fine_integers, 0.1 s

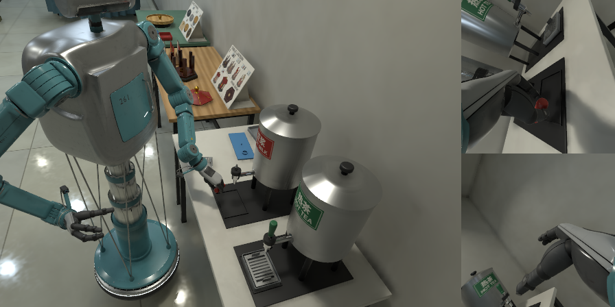R 220 -357 286, 90 41 13, 35 -88 32, 96, tips 15 -12 123, 21 106 124, 4 106 125. L 427 91 73, 20 28 -94, -96 26 -12, 11, tips 15 -27 124, 15 -61 126, 6 -44 64. Base. Camera 705 -801 1036, -20 75 -63, 95 31 8
21999,-35721,28616,-18805,-7406,-23058,9600,1501,-1200,12308,2122,10562,12426,403,10631,12533,42716,9115,7326,-17299,22126,1397,1107,1474,-2652,12420,1544,-6111,12562,623,-4407,6354,0,0,0

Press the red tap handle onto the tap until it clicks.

21986,-35727,28616,-18808,-7397,-23060,9600,1500,-1198,12309,2123,10560,12426,403,10630,12534,39885,8210,10499,-18860,21938,-208,0,1574,-4155,12074,1747,-4666,12116,620,-4498,6292,-4,-4,-1
